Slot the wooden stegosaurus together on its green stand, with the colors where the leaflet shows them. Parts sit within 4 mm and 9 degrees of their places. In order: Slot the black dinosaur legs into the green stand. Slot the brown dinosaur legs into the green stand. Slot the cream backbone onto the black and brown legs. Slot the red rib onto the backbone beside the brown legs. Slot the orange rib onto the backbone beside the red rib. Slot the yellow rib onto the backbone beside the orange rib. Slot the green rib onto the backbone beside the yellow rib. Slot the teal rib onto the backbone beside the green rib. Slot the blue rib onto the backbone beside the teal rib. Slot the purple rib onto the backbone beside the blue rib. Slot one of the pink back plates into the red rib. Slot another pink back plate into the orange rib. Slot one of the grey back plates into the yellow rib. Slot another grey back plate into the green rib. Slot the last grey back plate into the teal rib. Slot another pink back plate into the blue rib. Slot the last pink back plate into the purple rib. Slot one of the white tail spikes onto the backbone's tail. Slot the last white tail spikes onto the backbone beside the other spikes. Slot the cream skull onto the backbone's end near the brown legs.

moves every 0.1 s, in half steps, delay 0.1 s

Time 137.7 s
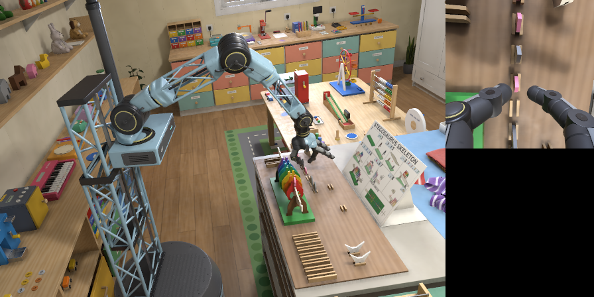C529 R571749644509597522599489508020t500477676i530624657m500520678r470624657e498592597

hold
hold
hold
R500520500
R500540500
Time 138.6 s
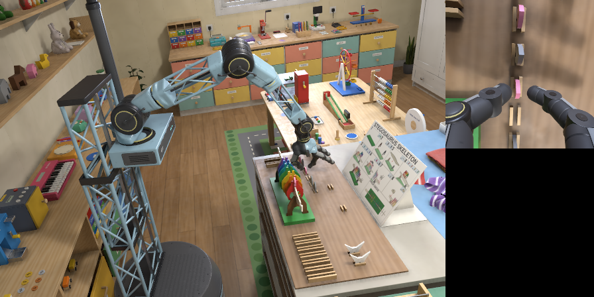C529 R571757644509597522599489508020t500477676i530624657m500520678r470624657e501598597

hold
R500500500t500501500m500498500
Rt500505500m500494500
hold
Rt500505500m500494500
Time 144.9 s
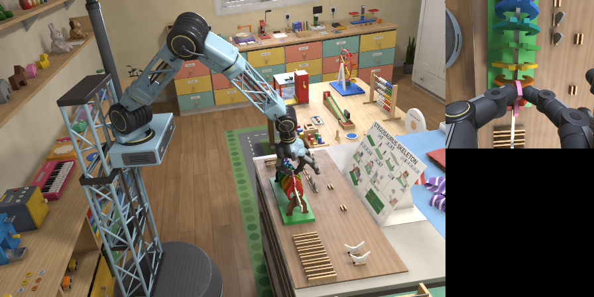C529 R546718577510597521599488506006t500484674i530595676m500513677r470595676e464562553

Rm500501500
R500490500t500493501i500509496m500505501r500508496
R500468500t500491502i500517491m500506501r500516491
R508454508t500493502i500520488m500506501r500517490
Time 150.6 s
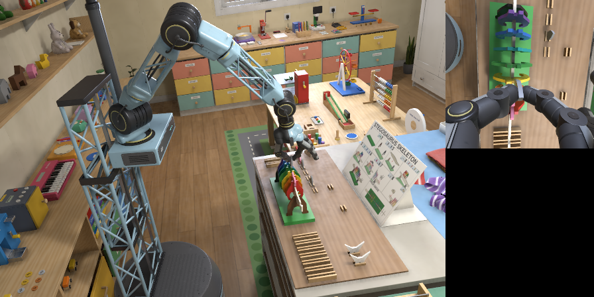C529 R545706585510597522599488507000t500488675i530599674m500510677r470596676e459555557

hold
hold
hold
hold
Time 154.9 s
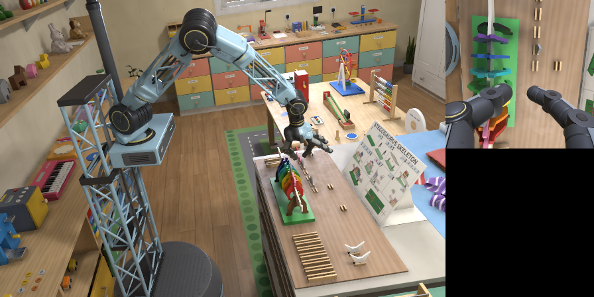C529 R560714602507598521599491508019t500478676i530624657m500520678r470624657e476567569

R560558565501500504500
R556566560500500502500
R541578547500498502500
R529588532
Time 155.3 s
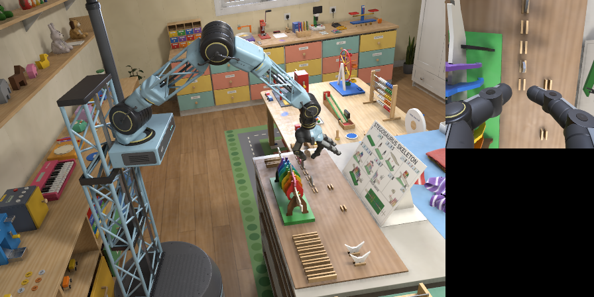C529 R572726615504598521600494508019t500477676i530624657m500520678r470624657e489581577

R514586513
R505572505500502498500e525550500
R498550500
R500534498
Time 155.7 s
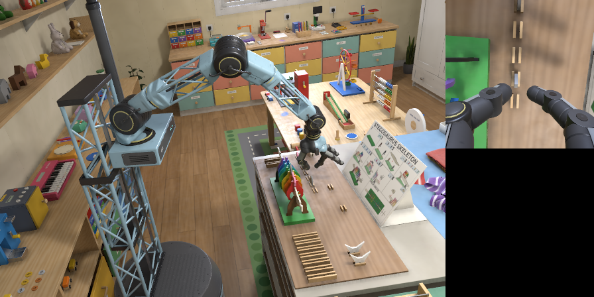C529 R574742618503598521600495508019t500477676i530624657m500520678r470624657e495593578

R500516498
R500506500
hold
hold
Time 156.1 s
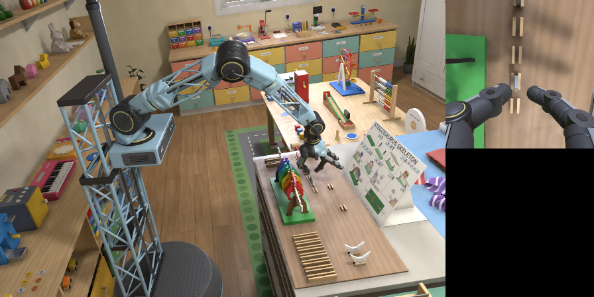C529 R574745618503598521600495508019t500477676i530624657m500520678r470624657e496594578

R500516500
R500530500
R500542500
R502540500
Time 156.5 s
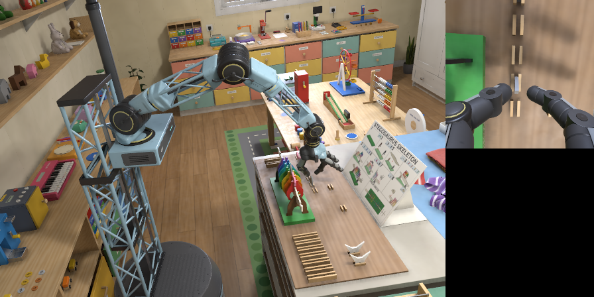C529 R574750618503598521600495508019t500477676i530624657m500520678r470624657e498597578

R500532498
R500522498
R500510500
hold
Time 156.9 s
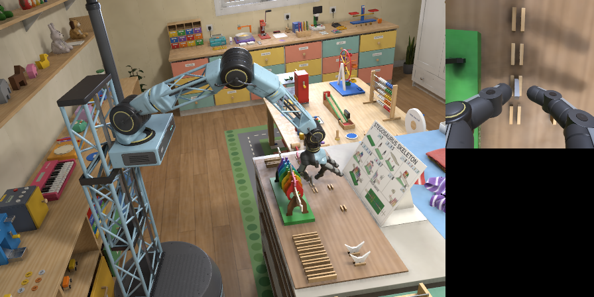C529 R575755618503598521600495508019t500477676i530624657m500520678r470624657e499601578

hold
Rt500502500m500499500
Rt500506500m500496500
hold
Rt500506500m500495500
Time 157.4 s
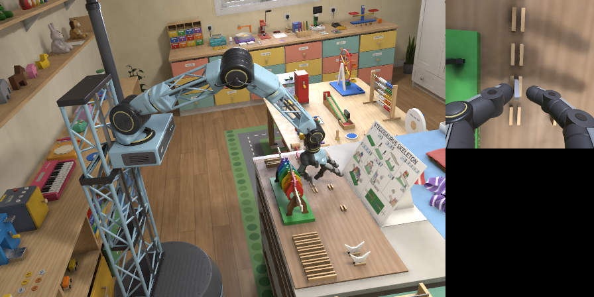C529 R574755618503598521600495508013t500481676i530624657m500517678r470624657e499601578

Rt500506500m500495500
Rt500506500m500495500
Rt500506500m500495500
Rt500501499m500499499
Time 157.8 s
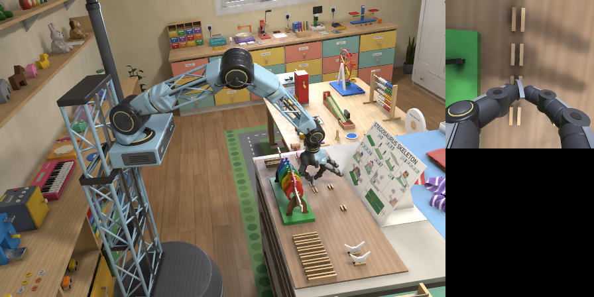C529 R574755618503598521600495508003t500487677i530624657m500513679r470624657e499601578

Rt500511494i500497503m500482491r500497503
Rt500522488i500494505m500466481r500493506
R500496500t500529483i500493506m500458472r500493506
R500478500t500528484i500492506m500459473r500492506
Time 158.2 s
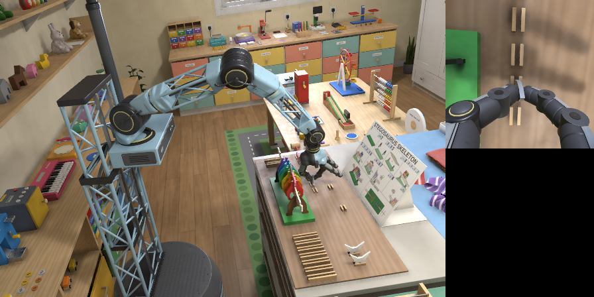C529 R574755618503598521600495508000t500488675i530619661m500511677r470619662e499601578

R500454498i500492506r500492506
R495424495i500492506r500492506
R487406489i500492505r500492505
R476396479500500498500i500492505r500492505
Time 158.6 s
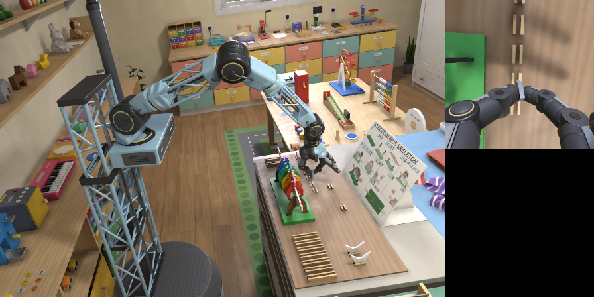C529 R574742617504598521600494508000t500489675i530610668m500511677r470609669e494591578

R462398470i500492505r500493504
R449406461501500498500i500492505r500493504
R440414451501500498500i500492504
R434422444501500498500
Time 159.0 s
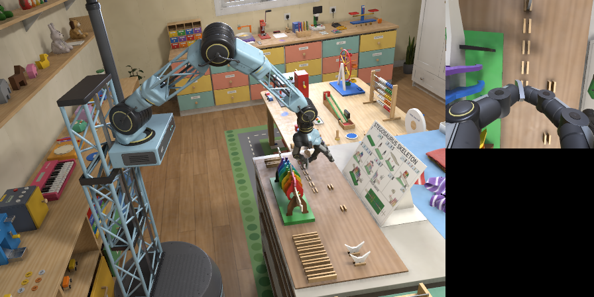C529 R564723609507597521599491508000t500489675i530600674m500511677r470601674e482572572

R430426443500500498500i500496502r500497501
R430430443500500498500i500497501
R433434445501500498500r500497501e420438460
R440454451r500496501e435456463
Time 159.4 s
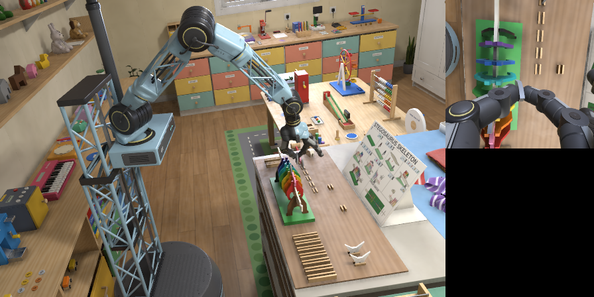C529 R551708599510597521599488507000t500489675i530595676m500511677r470598675e465557566

R453478460500500500500e456474472
R474504480e486494485
R492518494e504508493
R500518500e512510497
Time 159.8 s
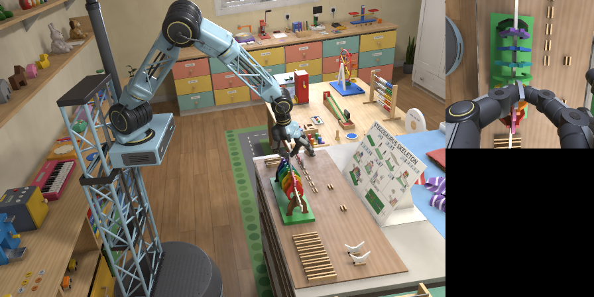C529 R544707593510597521599488507000t500489675i530595676m500511677r470594676e460554562

Re506506499
hold
hold
hold
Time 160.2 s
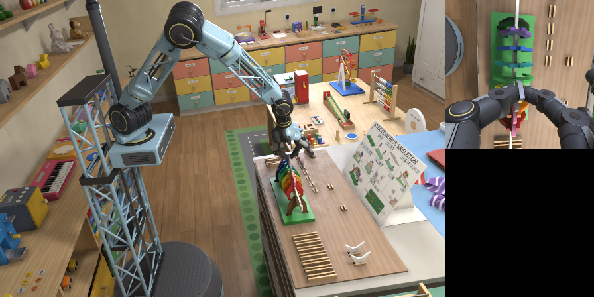C529 R544708593510597521599488507000t500489675i530595676m500511677r470594676e461555562

R498502500
R496506499501500498500
R496510499
R498512499501500496500
R500512500
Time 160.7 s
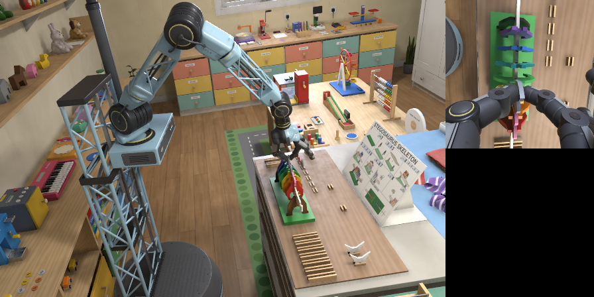C529 R544710593512597522599487507000t500489675i530595676m500511677r470594676e461556561

R498512500
R500510500
R500510500
R500510500
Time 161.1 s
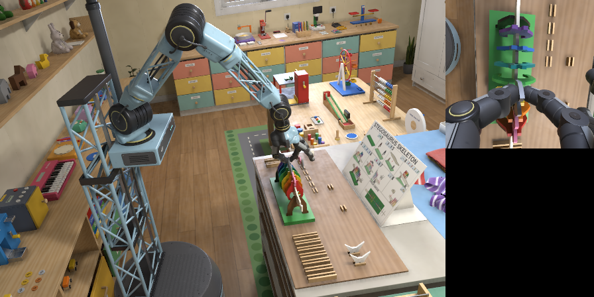C529 R544712593512597522599486507000t500489675i530595676m500511677r470594676e462557560

R500512500
R500512500
R500512500
R500510500
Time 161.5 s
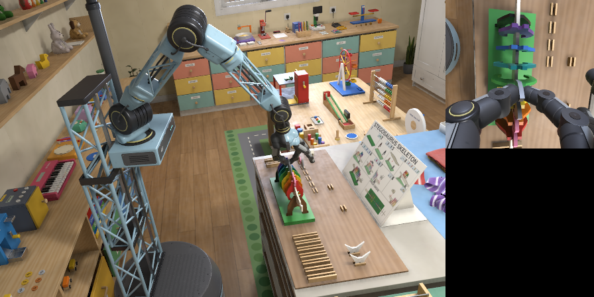C529 R544714593512597522599486507000t500489675i530595676m500511677r470594676e463558560

R500510500
R500510500
R500510500
hold
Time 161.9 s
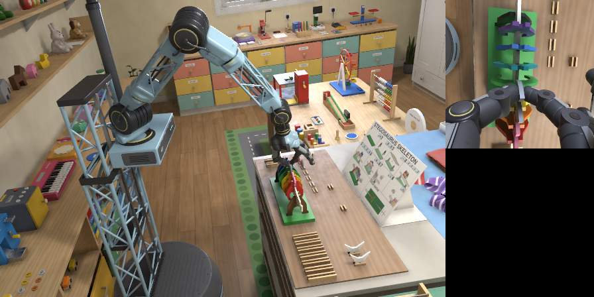C529 R544716593512597522599486507000t500489675i530595676m500511677r470594676e464559560

hold
R500500500
hold
hold
hold
R500500500
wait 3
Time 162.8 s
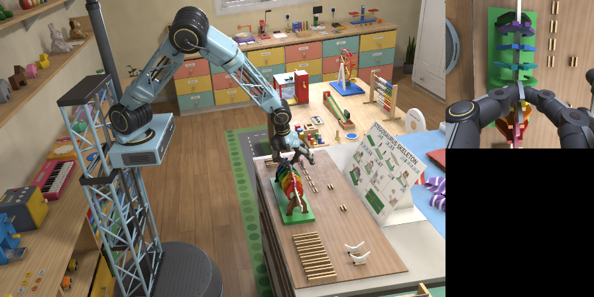C529 R544716593512597522599486507000t500489675i530595676m500511677r470594676e464559560

Rt500519490m500469483
Rt500506497m500490496
Rt500499500m500500501
Rm500501500
hold
Rt500499500m500500499
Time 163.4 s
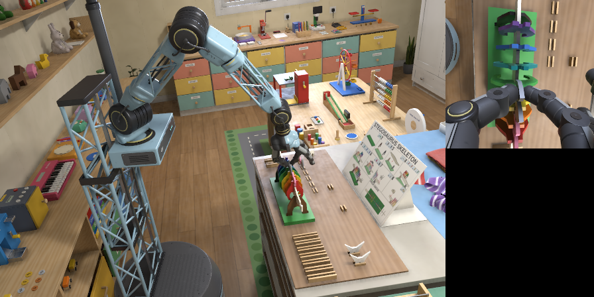C529 R544716593512597522599486507003t500487675i530595676m500513678r470594676e464559560

Rt500496500i500504498m500502499r500504498
Rt500495500
hold
Ri500512494r500511494
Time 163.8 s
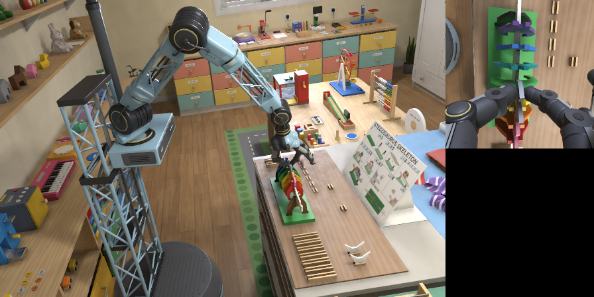C529 R544716593512597522599486507008t500483675i530598675m500515677r470597674e464559560

R500494500t500496500i500519489m500503501r500518490
R500476500i500519488m500504501r500516491
R501454506t500496501i500514490m500504501r500515490
R506442523i500509493m500503501r500511492
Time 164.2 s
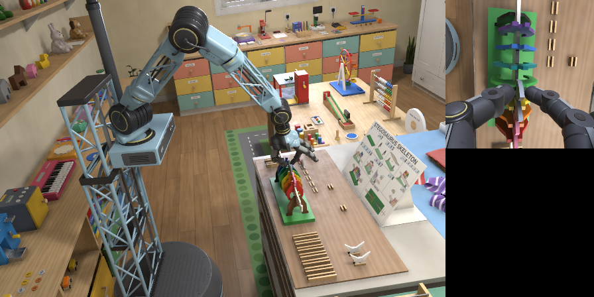C529 R544713593512597522599486507015t500480675i530617663m500518677r470614665e462557561

R515452544500500502500i500505495r500508494
R530490569
R538528585i500502498r500501499
R540550593i500505496
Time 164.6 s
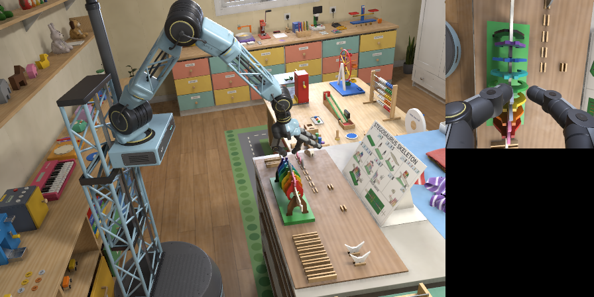C529 R548707603512597522599486507019t500478676i530620661m500520678r470623658e466556568

R540550595i500505496r500502498
R538548594500500500500
R538550594
R538550594500500500500
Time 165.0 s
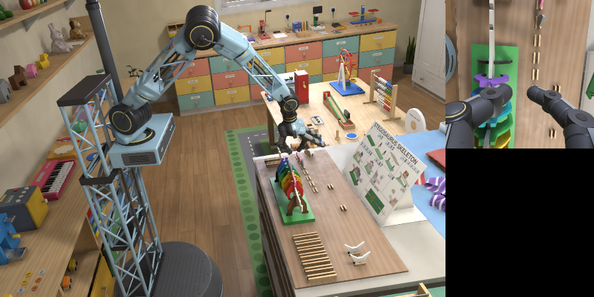C529 R556717622510597522599488507019t500478676i530624658m500520678r470623659e478565580

R538550596r500503497
R538548596500500500500
R540550593
R539550591
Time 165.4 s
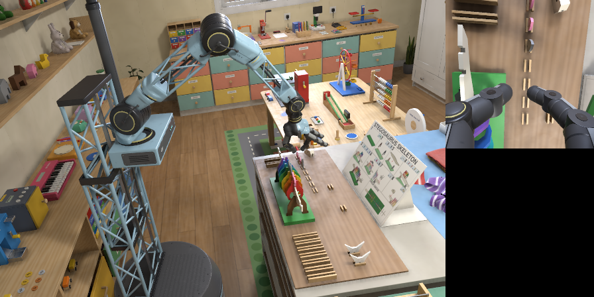C529 R564728641509597522599489508019t500478676i530623658m500520678r470622659e489576594

R534554584
R523560560500498498500
R512562532e529552524
R506550507500500498500
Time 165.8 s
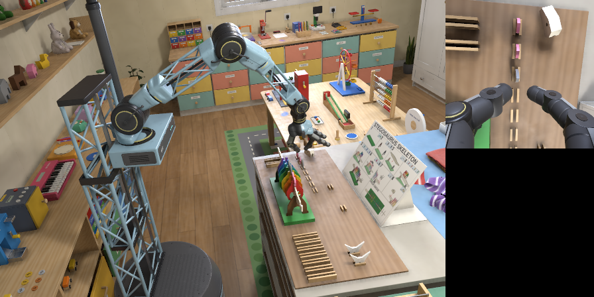C529 R570739656509597522599489509019t500478676i530623658m500520678r470622659e496587604

R502532500
R500514500
hold
R500500498
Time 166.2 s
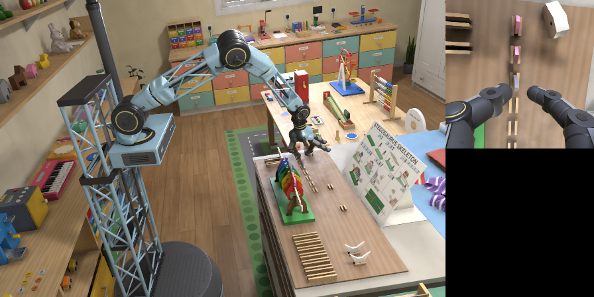C529 R570745657509597522599488508019t500478676i530623658m500520678r470622659e498590604

R500500498
hold
R500510500
R500524500
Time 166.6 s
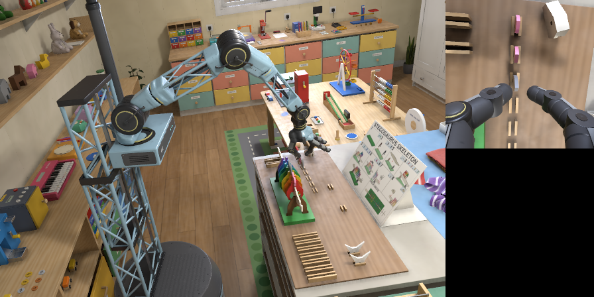C529 R570745656510597522599488508019t500478676i530623658m500520678r470622659e498590604

R500538500
R500542500
R500536500
R500526498
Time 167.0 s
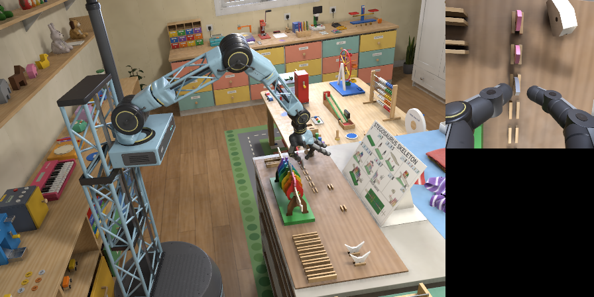C529 R571753656510597522599488508019t500478676i530623658m500520678r470622659e500596605

R500514498500500500500
hold
hold
Rt500502500m500498500r500502498
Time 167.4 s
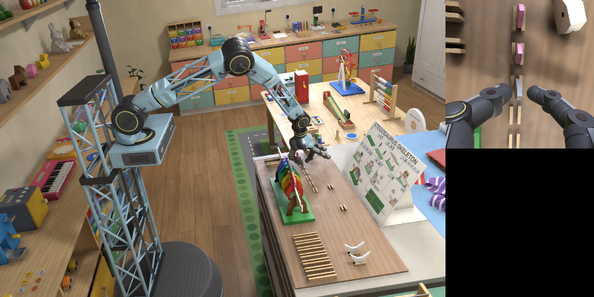C529 R570755656509597522599489508018t500478676i530623658m500520678r470622659e501597605

Rt500505500m500495500
Rt500505500m500495500
Rt500505500m500494500r500503497
Rt500505500m500494500
Rt500505500m500494500
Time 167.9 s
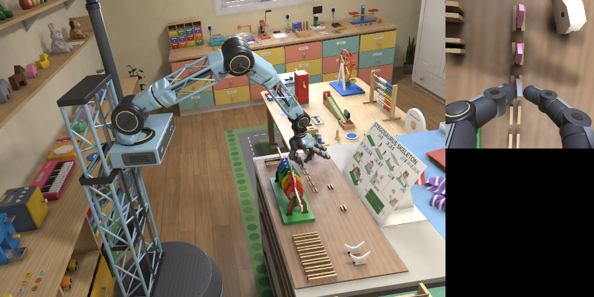C529 R570755656509597522599489508006t500484676i530623658m500513678r470621660e501597605

Rt500505500m500494500
Rt500506497i500501499m500490495r500503497
Rt500517491i500498502m500473485r500500499
Rt500526485i500494505m500460473r500496503
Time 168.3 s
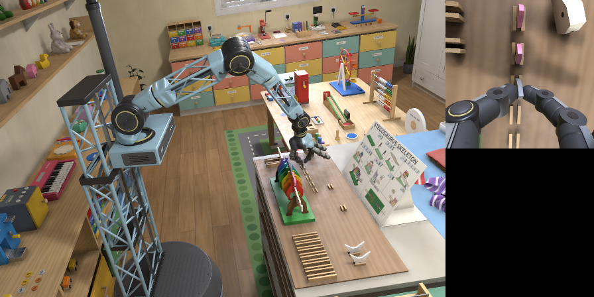C529 R570755656509597522599489508000t500487676i530622659m500510678r470619662e501597605

R500496500t500528484i500491507m500458472r500494505
R500478500t500528484i500491507r500495504
R497454497i500494504m500458472r500496503
R492430484i500498502
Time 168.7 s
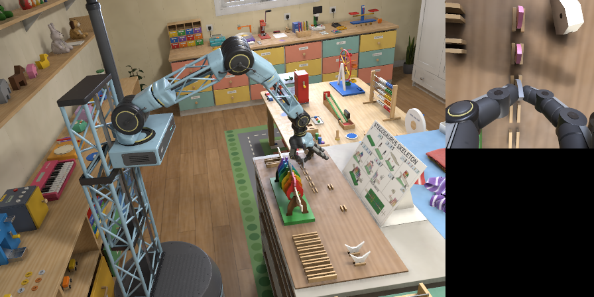C529 R571751656510597522599488508000t500488675i530609670m500510677r470612668e499594605

R481420466t500527485r500497502
R474420445
R465428428i500499501
R463434419i500496502r500499501
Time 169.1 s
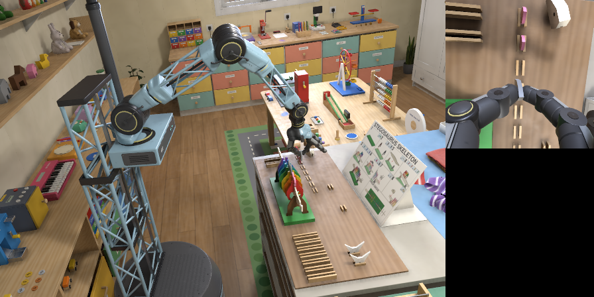C529 R565736646510597522599488508000t500488675i530609670m500510677r470608670e492580597

R461434417
R461434419
R461434419i500496502
R461436419i500495502r500501499e443446436
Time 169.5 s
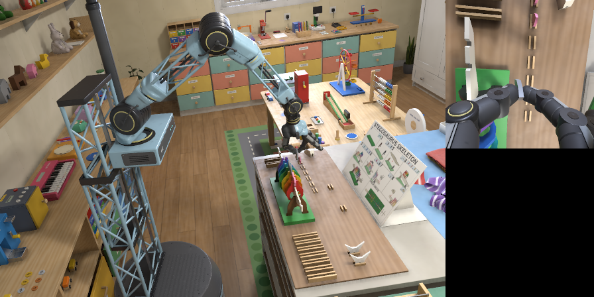C529 R558722630510597522599488508000t500488675i530604672m500510677r470606672e481567585

R461436417e439448437
R461434417500502500500i500495502e436450442
R463434419i500495502e434452449
R462436421
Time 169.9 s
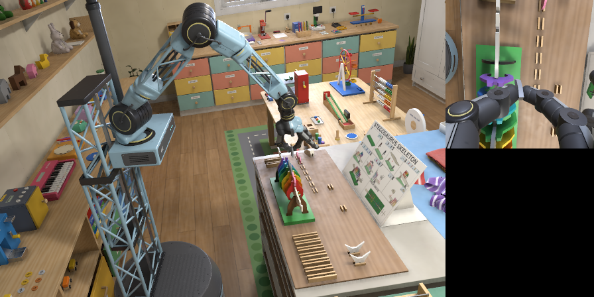C529 R550709614511597522599487507000t500488675i530597675m500510677r470603673e468556573

R465448424
R473484443
R485520465
R494536485
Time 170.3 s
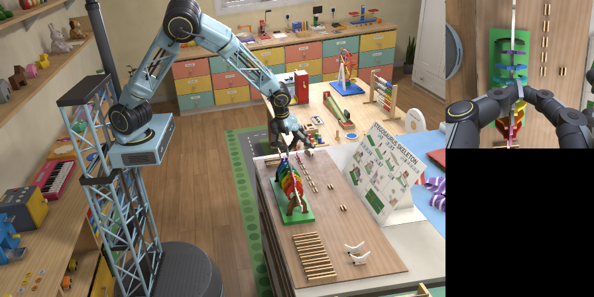C529 R544705602511597522599487507000t500488675i530595676m500510677r470603674e460552567

R499530496
hold
R500504500
hold
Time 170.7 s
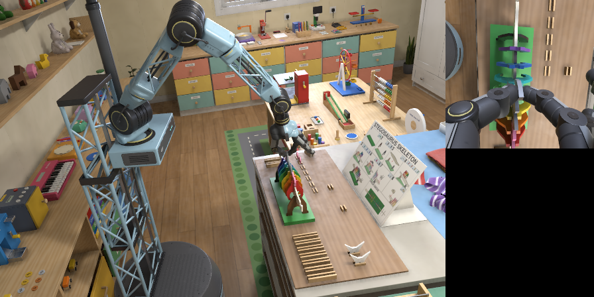C529 R544709601511597522599488507000t500488675i530595676m500510677r470603674e462554566

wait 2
R500504498
R500508498500502498500
R499510496
R498510499
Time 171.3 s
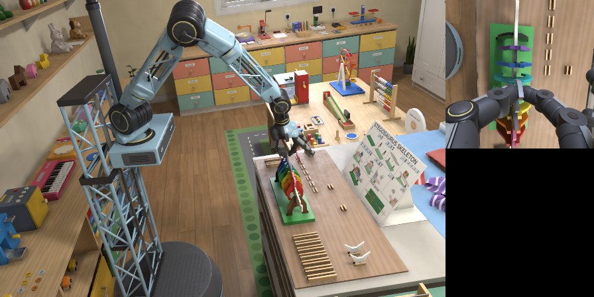C529 R544710601511597521599487506000t500488675i530595676m500510677r470603674e463555566

R500512500
R500512500
R500512500
R498510500
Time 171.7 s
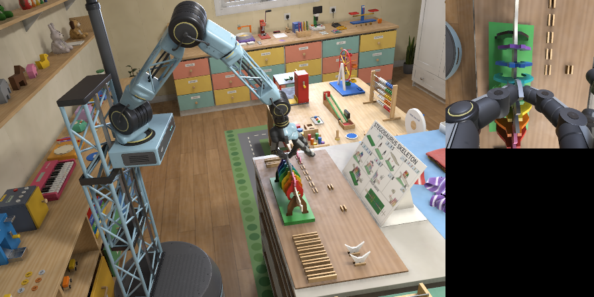C529 R544712601512597521599487506000t500488675i530595676m500510677r470603674e464556566

R498510500
R500510500
R500512500
R502512500
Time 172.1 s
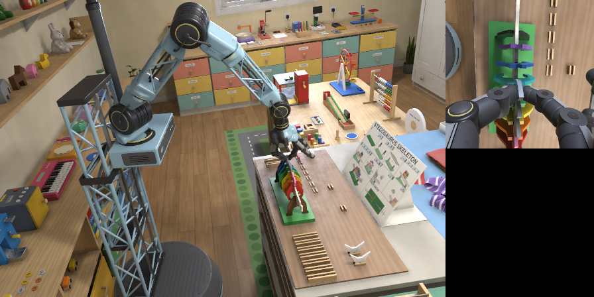C529 R543714601511597521599487506000t500488675i530595676m500510677r470603674e465557566

R500512500
R500510500
R500508500
R500504500
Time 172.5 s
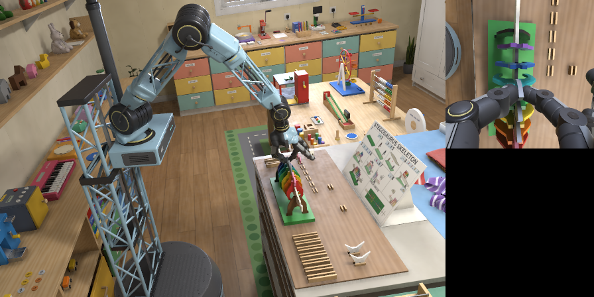C529 R544716601512597521599487506000t500488675i530595676m500510677r470603674e466558565

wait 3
Rt500514493m500476488r500503498
Rt500499500m500499500r500501500
Rm500501500
hold
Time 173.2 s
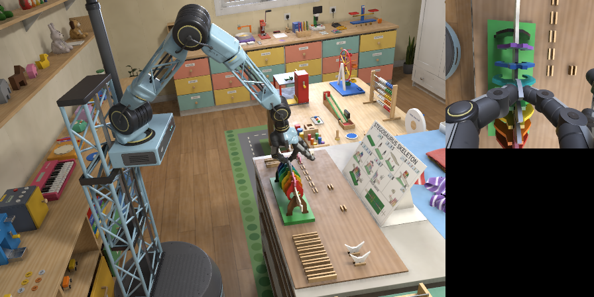C529 R544716601512597521599487506001t500486675i530595676m500511678r470603674e466558565

Rt500499500r500500501
Ri500502499m500500499
Rt500496500i500504498m500503499r500502499
hold
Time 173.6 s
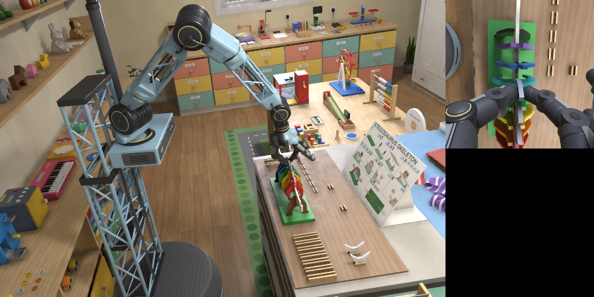C529 R544717601512597521599487506004t500485675i530596676m500513678r470601675e467558565

hold
Ri500513493m500502500r500512492
R500486500t500496501i500516491m500505501
R500462500i500516490r500515489
